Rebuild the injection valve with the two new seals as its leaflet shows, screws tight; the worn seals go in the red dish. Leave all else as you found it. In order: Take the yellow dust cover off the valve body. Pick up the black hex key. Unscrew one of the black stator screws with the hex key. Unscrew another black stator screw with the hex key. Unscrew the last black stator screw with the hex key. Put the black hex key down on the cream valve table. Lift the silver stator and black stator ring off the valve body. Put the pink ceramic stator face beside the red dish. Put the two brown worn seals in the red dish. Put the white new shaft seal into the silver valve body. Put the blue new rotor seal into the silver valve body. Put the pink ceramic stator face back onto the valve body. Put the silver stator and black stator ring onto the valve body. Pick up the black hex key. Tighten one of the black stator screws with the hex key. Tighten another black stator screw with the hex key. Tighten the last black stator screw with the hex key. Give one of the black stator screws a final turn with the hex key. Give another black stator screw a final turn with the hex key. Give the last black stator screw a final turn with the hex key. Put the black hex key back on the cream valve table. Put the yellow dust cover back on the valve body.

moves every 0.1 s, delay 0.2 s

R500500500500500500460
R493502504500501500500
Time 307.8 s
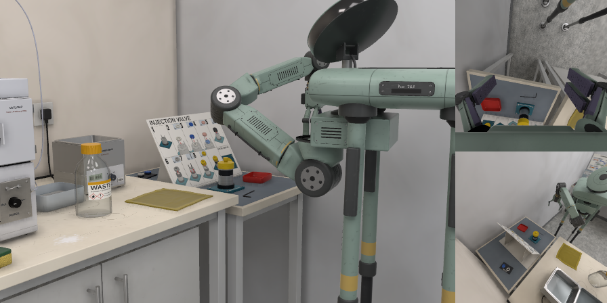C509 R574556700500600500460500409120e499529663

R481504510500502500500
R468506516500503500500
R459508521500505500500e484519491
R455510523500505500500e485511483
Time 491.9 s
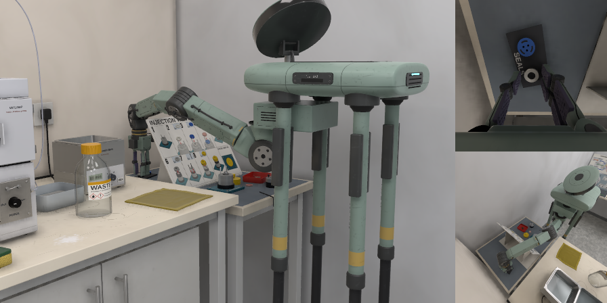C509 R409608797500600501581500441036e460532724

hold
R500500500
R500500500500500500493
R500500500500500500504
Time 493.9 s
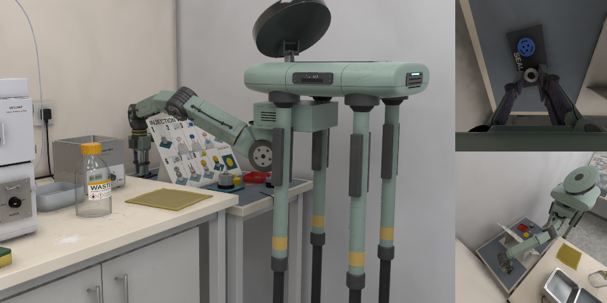C509 R409607797500600500581500441026e460532724

hold
hold
hold
hold
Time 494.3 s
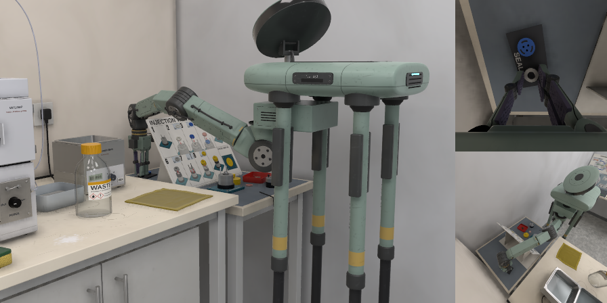C509 R409607797500600500581500441026e460532724

hold
hold
hold
hold
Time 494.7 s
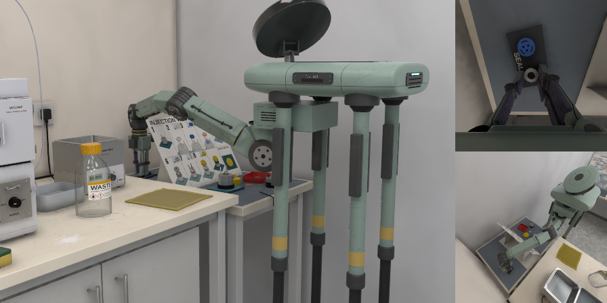C509 R409607797500600500581500441026e460532724

hold
hold
hold
hold
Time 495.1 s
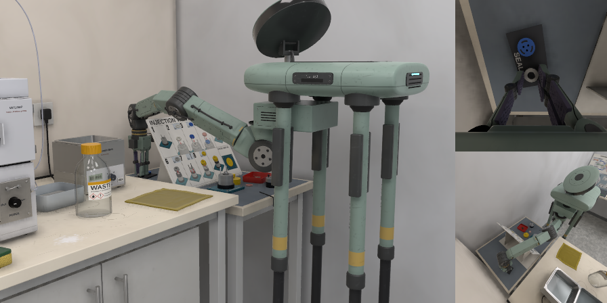C509 R409607797500600500581500441026e460532724

hold
hold
R500489500
R500476500e500498496
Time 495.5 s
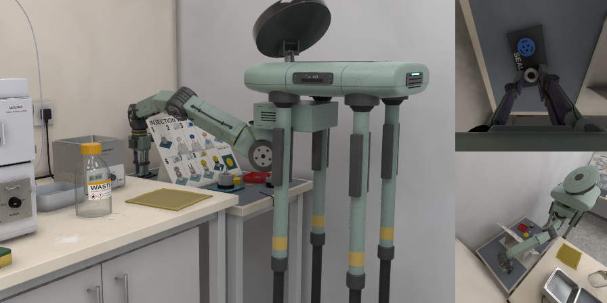C509 R409607797500600500581500441026e460532724

R501463500e498499494
R501457499501500501500e496498493
R501450499502500502500e498494489
R503448498504500503500e498492485
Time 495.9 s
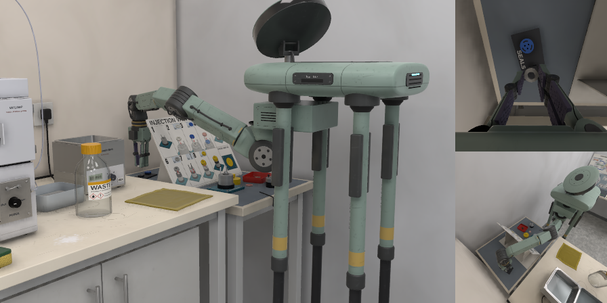C509 R409596797500600501581501441026e460532722

R505446498505500503500e500491484
R506446497506500504500e500490484
R508446495507500504500e499490480
R512449493507500505500e498491477
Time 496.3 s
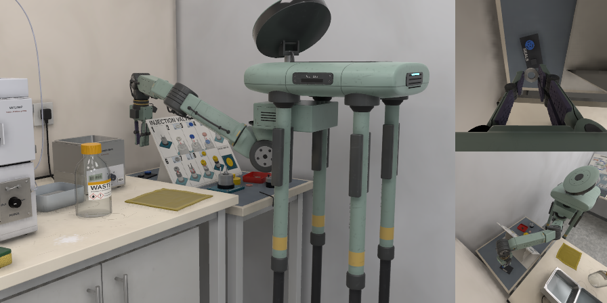C509 R411573796495600507581508441026e459528716

R517450491506500504500e498493477
R520453489505500503500e498496481
R523454487504500503500e499496483
R528458484503500502500e499496484
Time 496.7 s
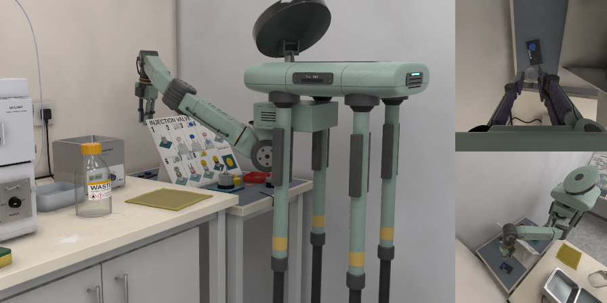C509 R416551793488598517580520443026e459524707

R535471480e498498479
R540486477e499498473
R545495475
R548499474498500498500
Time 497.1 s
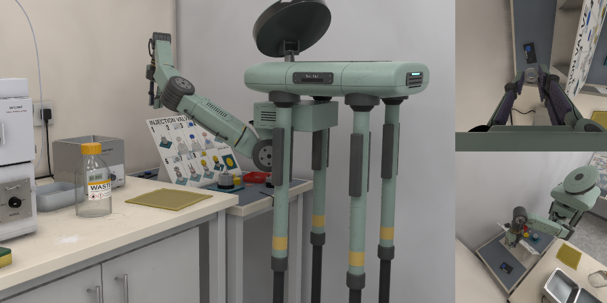C509 R429535785485597521579525444026e458522698

R549505473497500497500
R546511474497501496500
R545517474497501496500
R545522474496500497500
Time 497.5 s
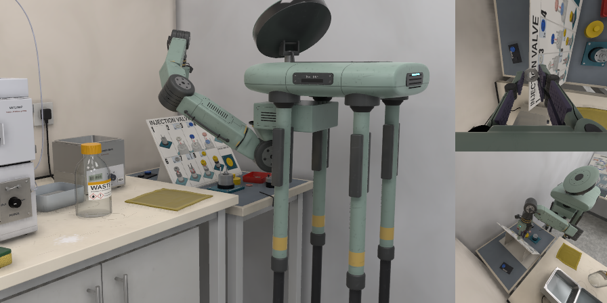C509 R449535773486597520579523444026e459521685

R544527475495500496500
R542531477495500496500
R539535479495500495500
R537539480495500495500
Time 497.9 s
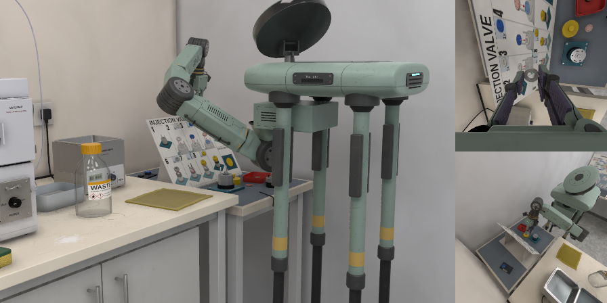C509 R469546761489598514580517443026e459523672

R535540480495501495500
R535541480495501495500
R534542481495500495500
R531544482495500496500
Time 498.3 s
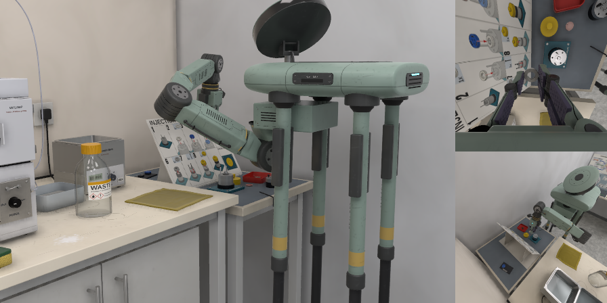C509 R484562752494599508580510441026e457528666

R528546484495500496500
R523545487496500496500
R515540492e489520504
R505530497499500499500e486526507
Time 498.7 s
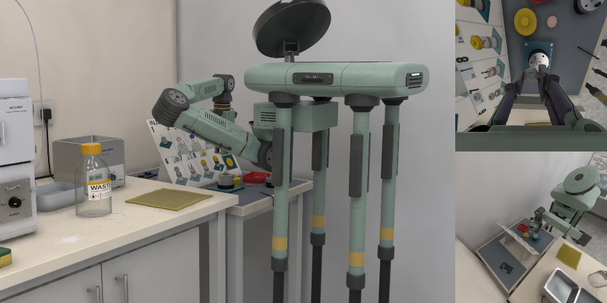C509 R496582745499600501581502441026e455532665

R500518500e490519506
R500510500
hold
R500501500
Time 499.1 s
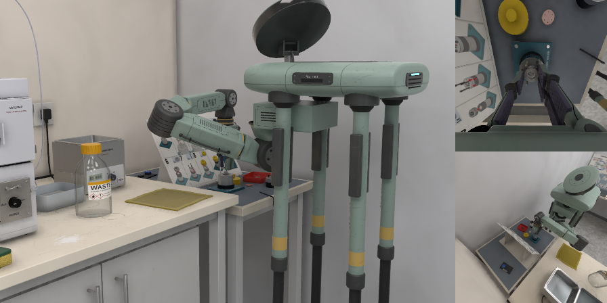C509 R497591744500600500581500441026e451539667

hold
hold
hold
hold
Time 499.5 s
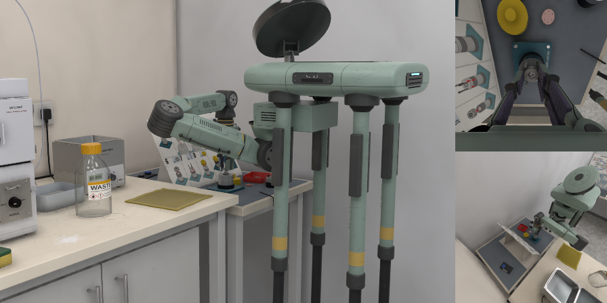C509 R498591744500600500581500441026e451540667

hold
hold
hold
hold
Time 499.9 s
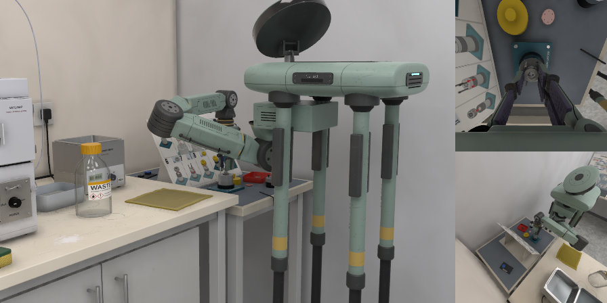C509 R498591744500600500581500441026e451540667

hold
hold
hold
hold
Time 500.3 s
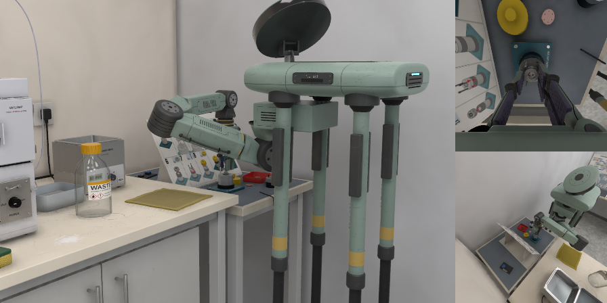C509 R498591744500600500581500441026e451540667

hold
hold
hold
hold
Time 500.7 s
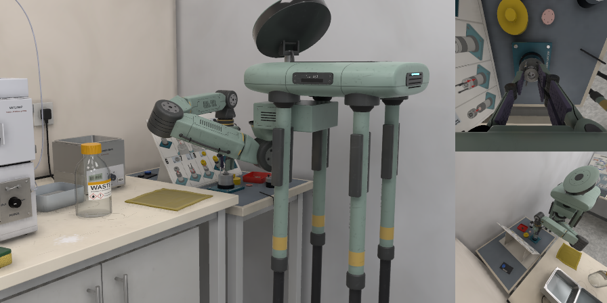C509 R498591744500600500581500441026e451540667

hold
hold
hold
hold
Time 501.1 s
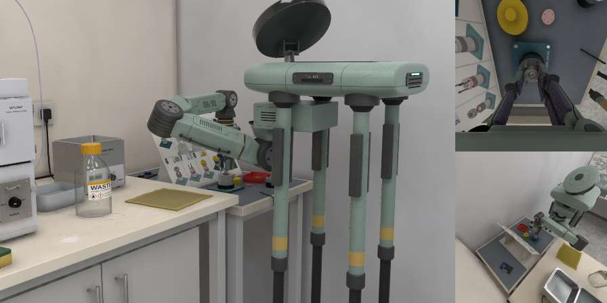C509 R498591744500600500581500441026e451540667

hold
hold
hold
hold
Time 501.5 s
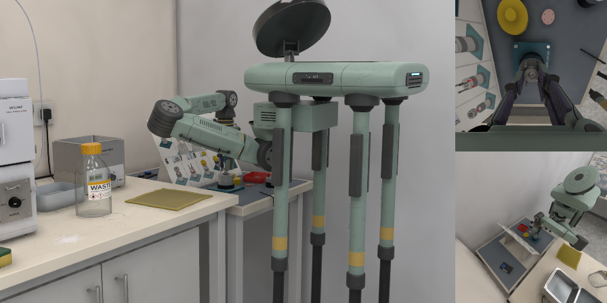C509 R498591744500600500581500441026e451540667

hold
hold
hold
hold
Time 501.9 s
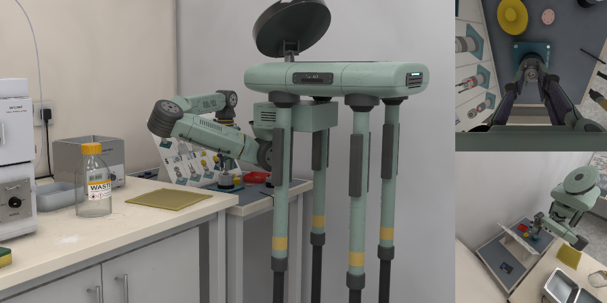C509 R498591744500600500581500441026e451540667

hold
hold
hold
hold
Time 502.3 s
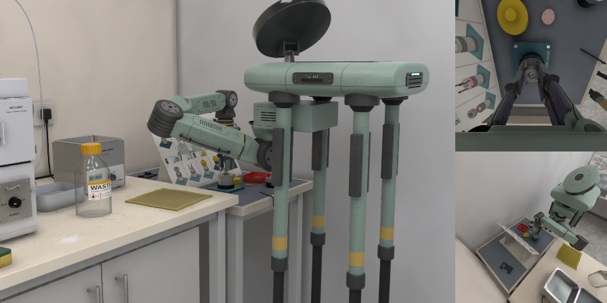C509 R498591744500600500581500441026e451540667

hold
R500501500
R500502500
R501505500
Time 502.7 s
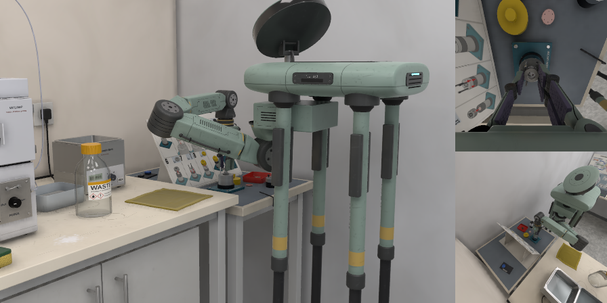C509 R498591744500600500581500441026e451540667

R501507500
R500507500
R500506500
R500504500
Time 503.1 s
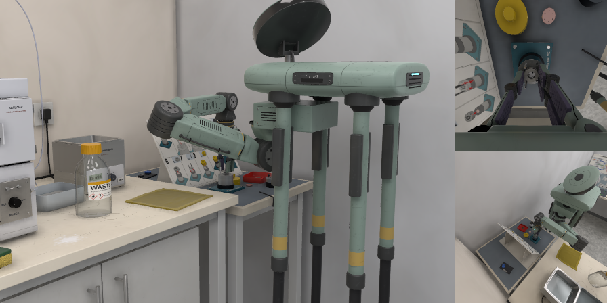C509 R498594744500600500581500441026e451540668

hold
hold
hold
hold
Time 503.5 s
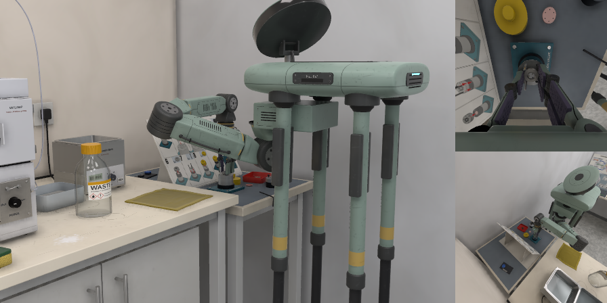C509 R498595744500600500581501441026e451541667

hold
hold
hold
hold
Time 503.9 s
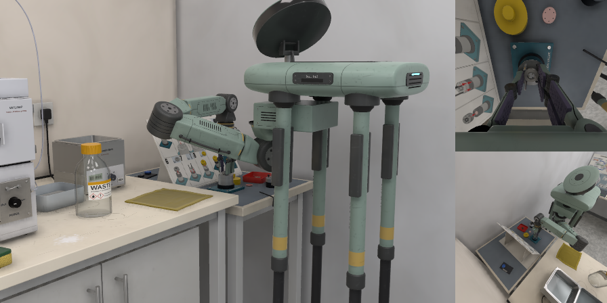C509 R498595744500600500581501441026e451541667

hold
hold
hold
hold
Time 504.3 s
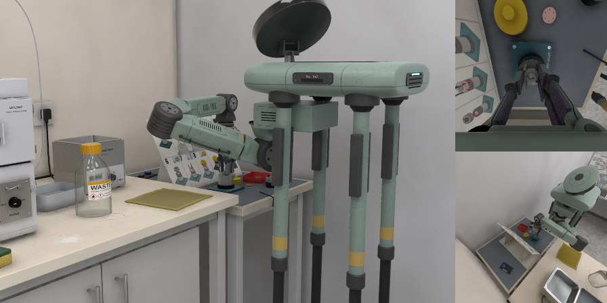C509 R498595744500600500581501441026e451541667

hold
hold
hold
hold
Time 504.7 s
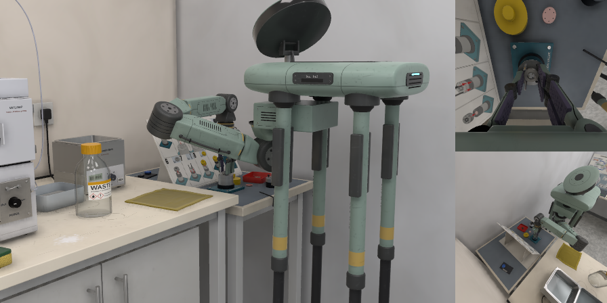C509 R498595744500600500581501441026e451541667

hold
hold
hold
R500502500500500500511
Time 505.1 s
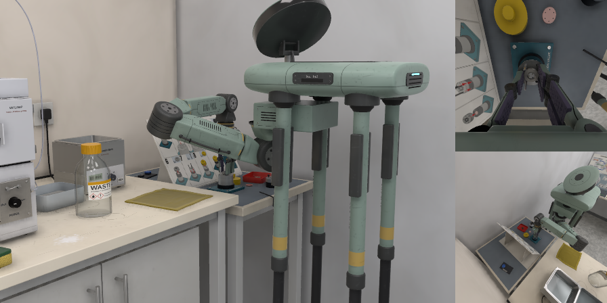C509 R498595744500600500581501441026e451541667

hold
hold
hold
R500498500
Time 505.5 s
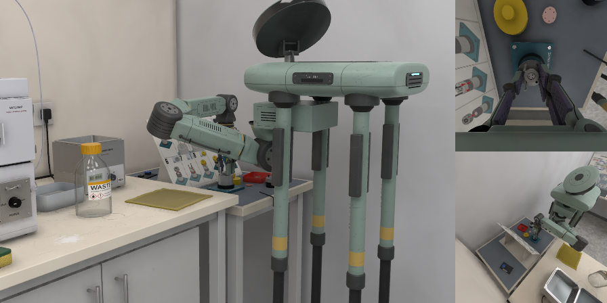C509 R498595744500600500581501441034e451541667

R500490500
R500481500
R500476500
R499475500500500500503
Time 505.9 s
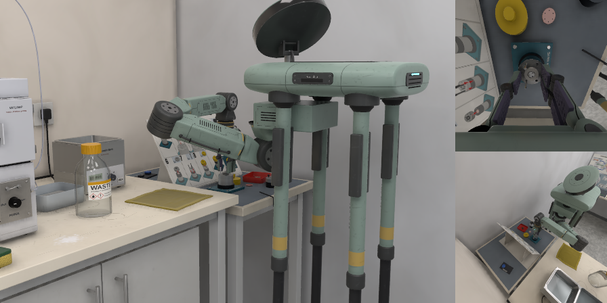C509 R498591744500600500581501441037e451540667

R492468506501501500500
R484459512502501502500
R478456517503501503500
R476456519504501503500
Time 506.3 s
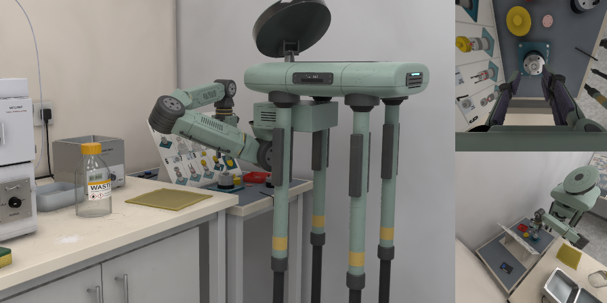C509 R495579746499600502580502441040e453537667

R473460520504502503500
R470462522504503504500
R468463524505503504500
R469464524505502504500
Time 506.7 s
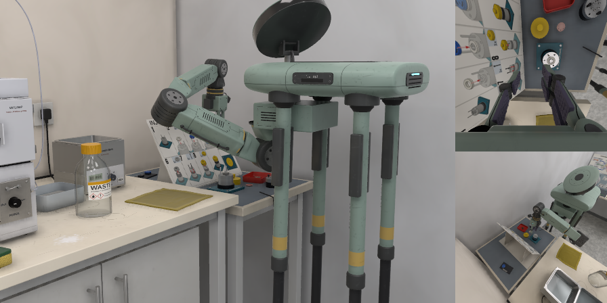C509 R485561754495600507579508439040e454531671

R467466525504502504500
R465469527504503504500
R463475528503503503500
R461478529503503503500
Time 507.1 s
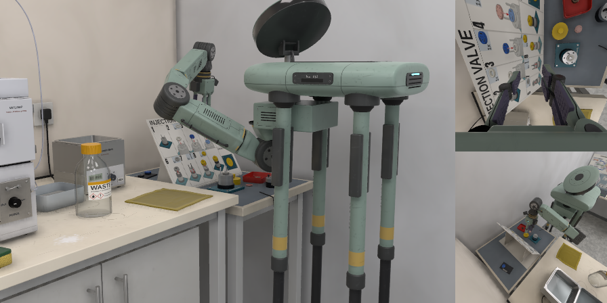C509 R471546765491599514576515437040e455527678

R460483530503503503500
R459487531503502504500
R458493532502502504500
R458500532502502503500
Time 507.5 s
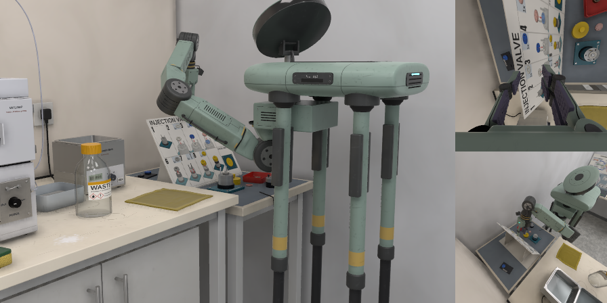C509 R455536778489598518572520434040e456524688

R457503532502503503500
R456506532
R462518529500502501500
R468532525499503500500
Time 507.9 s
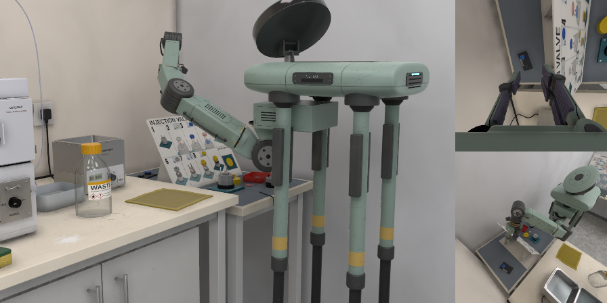C509 R437536791487597520569524432040e458524702

R471541521498503500500
R474545519497502500500
R479547516495502498500
R483551513494503497500
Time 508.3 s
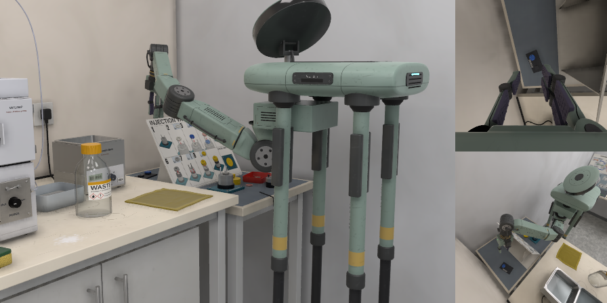C509 R423549801489598518567521428040e458530714

R486552511493502496500
R488551509492502496500
R492544506493501496500
R496535504494500496500
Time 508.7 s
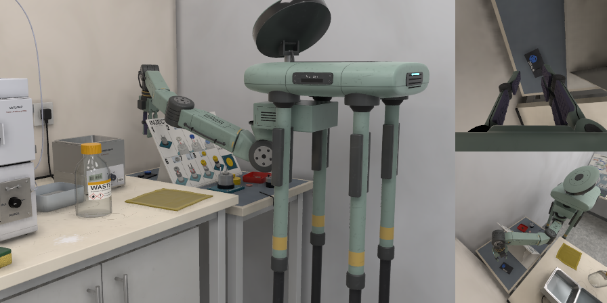C509 R416570807495599509565510425040e457540724

R497522502496500498500
R499513501498500499500
R499505500
hold
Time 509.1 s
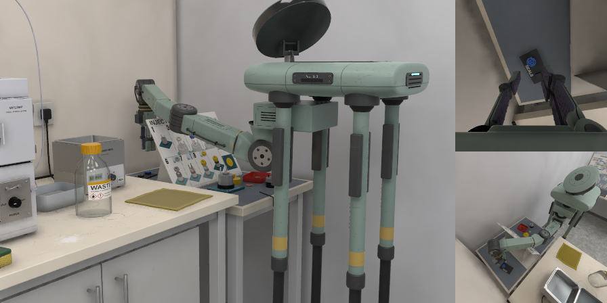C509 R415584808500600501565501424040e460547733

hold
hold
hold
hold
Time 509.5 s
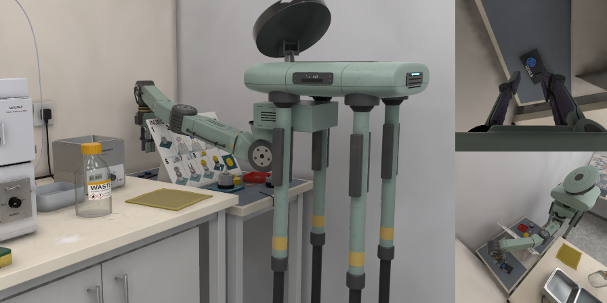C509 R414584808500600501565500424040e460547734

hold
hold
hold
hold
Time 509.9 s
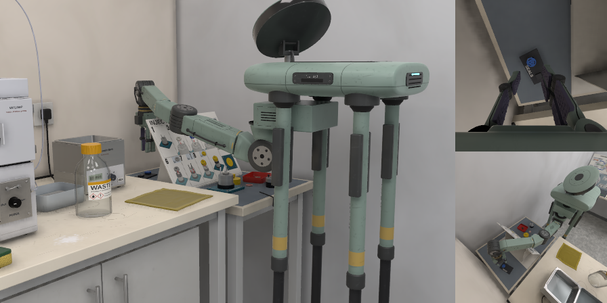C509 R414584808500600501565500424040e460547734

hold
hold
hold
hold
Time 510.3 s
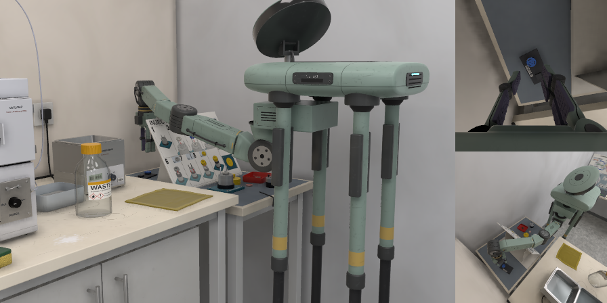C509 R414584808500600501565500424040e460547734

hold
Re502492500
Re503488500
R500499500e504486500
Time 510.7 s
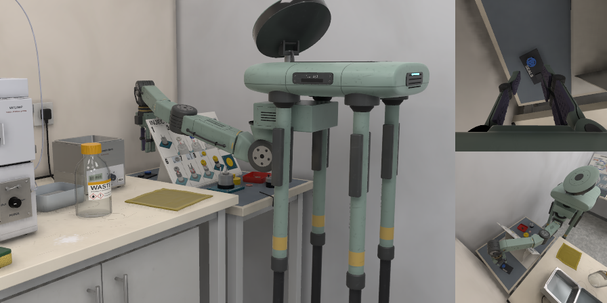C509 R414585809500600501565500424040e460547734

Re505486500
Re505487500
Re505488501
Re506488502
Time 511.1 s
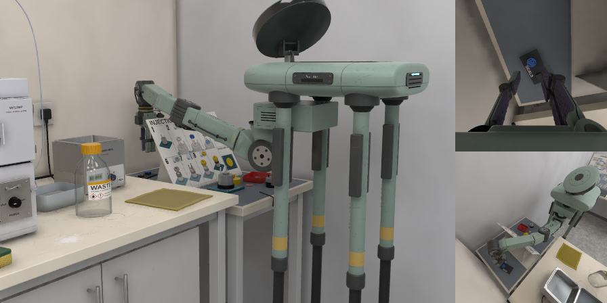C509 R414585809500600500565500424040e461542733

Re507488503
Re508489504
Re508489504
Re508490504
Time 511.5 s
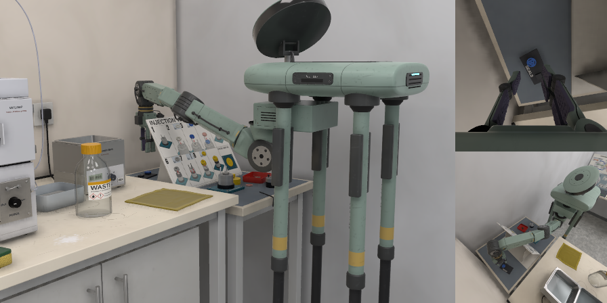C509 R414585809500600501565500424040e464537734

Re508491505
Re508493506
hold
hold
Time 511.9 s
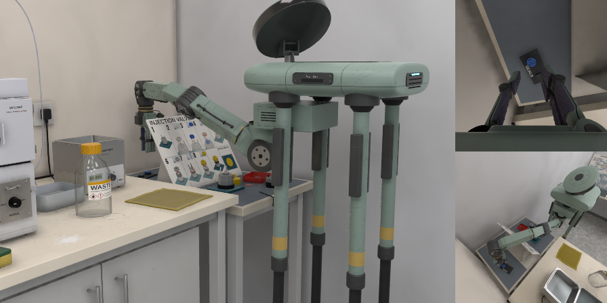C509 R414585809500600501565500424040e468532736

hold
hold
hold
hold
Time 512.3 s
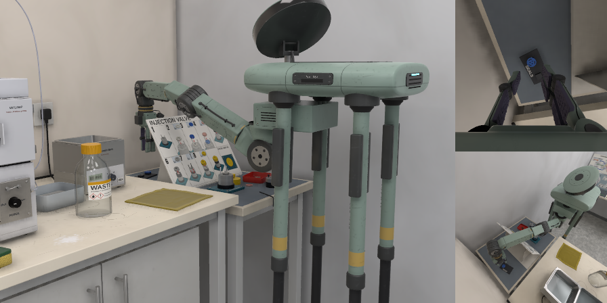C509 R414584809500600501565500424040e469531737

hold
hold
hold
hold
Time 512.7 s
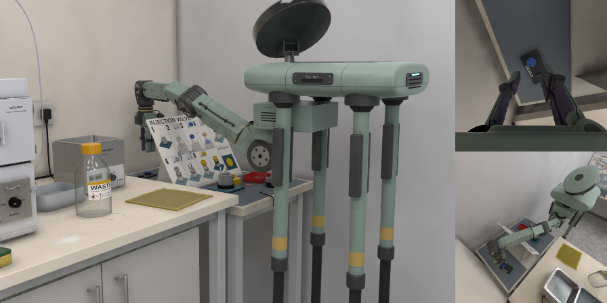C509 R414584809500600501565500424040e469531737

hold
hold
hold
hold
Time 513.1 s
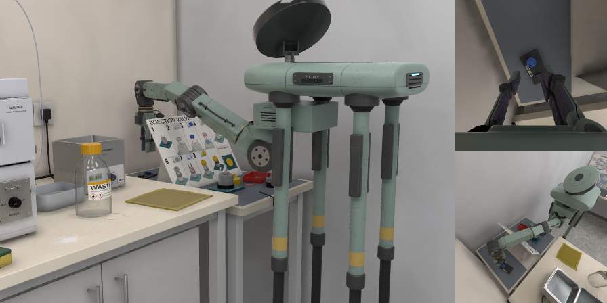C509 R414584809500600501565500424040e469531737

hold
hold
hold
hold
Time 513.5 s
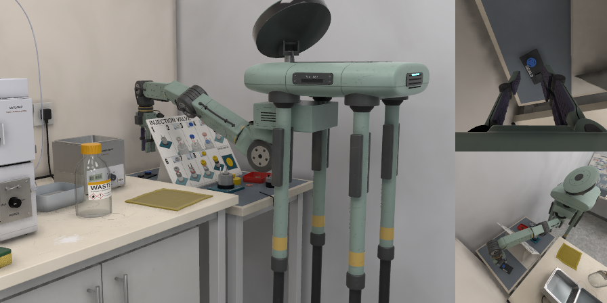C509 R414584809500600501565500424040e469531737

hold
hold
hold
hold
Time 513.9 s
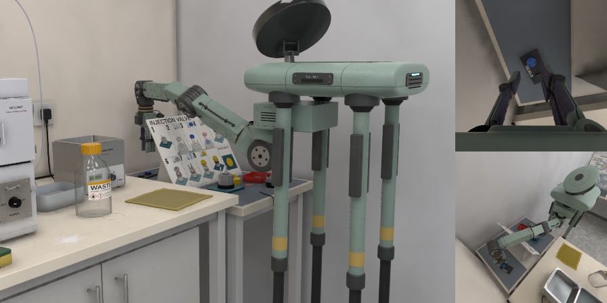C509 R414584809500600501565500424040e469531737

hold
hold
R500503500
R500519500
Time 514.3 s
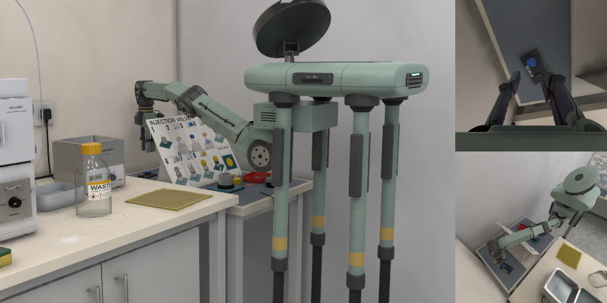C509 R414584809500600501565500424040e469531737

R500535500499500500500e488510489
R500537500e486513489
R500530500500501500500e488511491
R501518500e492508493
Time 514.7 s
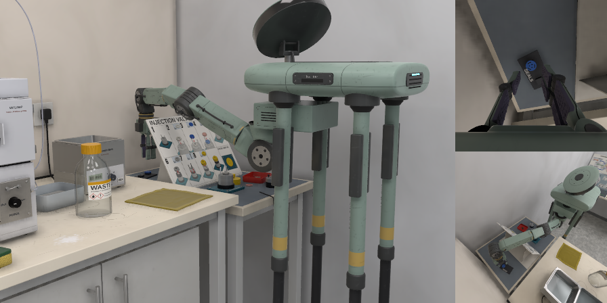C509 R414596809500600500565500424040e465535734

R500510500e495506496
Re498503498
hold
hold
